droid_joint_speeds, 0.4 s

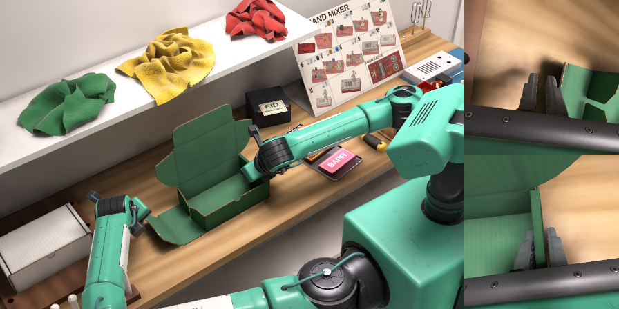R joints 82 11 -93 93 -135 80 -101, 660 63 25, 61 4 -79, 13 -99 5, 17. L joints 88 74 -95 100 -86 51 -144, 634 423 54, 45 -31 -84, 12 -91 40, 13. Torso joints 577. Base. Camera -438 685 1211, 67 -35 -66, -51 -86 -6

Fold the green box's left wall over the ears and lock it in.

[-0.02, 0.00, 0.10, -0.01, 0.01, 0.02, 0.09, 0.85, 0.00, -0.11, -0.14, 0.09, -0.07, -0.26, 0.12, 0.89, -0.002, 0.000, 0.000, 0.000]
